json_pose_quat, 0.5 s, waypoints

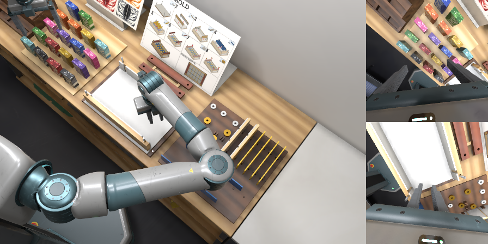R 507 -261 125, 0 0 -100, 73 -69 0, 30. L 599 306 222, 0 0 -100, 64 -76 0, 128. Camera 45 -619 1379, 36 19 -91, 47 -88 0
{"right": {"position": [0.507, -0.261, 0.125], "rotation": [0.001, -0.918, -0.396, 0.000], "gripper": 0.030}, "left": {"position": [0.599, 0.306, 0.222], "rotation": [0.001, 0.939, 0.343, -0.003], "gripper": 0.128}}

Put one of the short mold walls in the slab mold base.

{"right": {"position": [0.576, -0.457, 0.135], "rotation": [-0.001, -0.998, -0.069, -0.001]}, "left": {"position": [0.599, 0.306, 0.223], "rotation": [0.000, 0.939, 0.343, -0.003]}}
